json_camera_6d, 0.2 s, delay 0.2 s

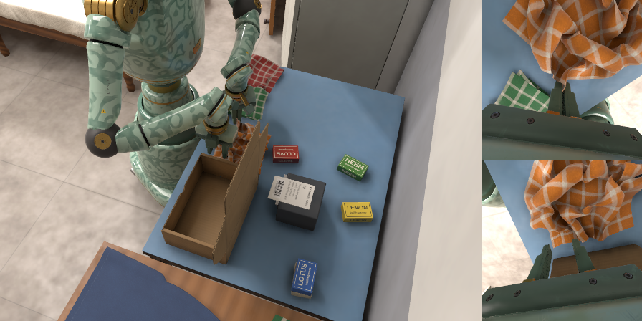R -69 -27 1250, -2 56 83, 94 29 -18, 37. L -14 -134 1354, -1 57 82, -97 18 -14, 2. Base. Camera 1063, 0 -56 -83
{"right": {"position": [-0.069, -0.027, 1.250], "rotation": [0.346, -0.771, 0.534, 0.938, 0.295, -0.182], "gripper": 0.037}, "left": {"position": [-0.014, -0.134, 1.354], "rotation": [0.232, 0.803, -0.549, -0.973, 0.185, -0.140], "gripper": 0.002}, "base": [0.000, 0.000, 0.000]}

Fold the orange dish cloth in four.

{"right": {"position": [-0.071, -0.013, 1.268], "rotation": [0.345, -0.773, 0.532, 0.938, 0.291, -0.187], "gripper": 0.037}, "left": {"position": [-0.014, -0.133, 1.354], "rotation": [0.232, 0.803, -0.549, -0.973, 0.185, -0.140], "gripper": 0.003}, "base": [0.000, 0.000, 0.000]}
